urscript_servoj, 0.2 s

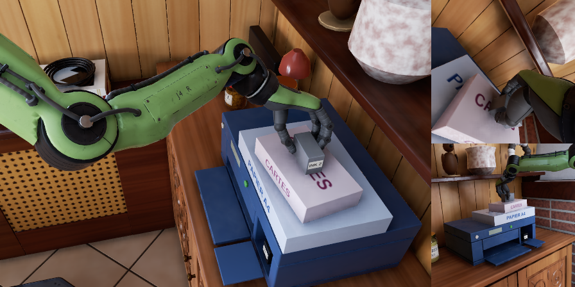R joints 11 46 76 -64 38, 482 -620 263, -12 -38 -92, 72 -67 18, 30, tips 14 23 124, 21 67 125, 4 68 125, -13 69 122. Torso joints 945. Camera -90 -767 772, 63 38 -67, 52 -85 1
servoj([0.1971, 0.8065, 1.3223, -1.1132, 0.6669])
rq_move(176)
set_thumb([0.014, 0.023, 0.124])
set_index([0.021, 0.067, 0.125])
set_middle([0.004, 0.068, 0.125])
set_ring([-0.013, 0.069, 0.122])
set_torso([0.945])

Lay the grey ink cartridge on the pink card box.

rq_move(216)
set_thumb([0.014, 0.039, 0.120])
set_index([0.021, 0.060, 0.123])
set_middle([0.004, 0.063, 0.124])
set_ring([-0.012, 0.067, 0.121])
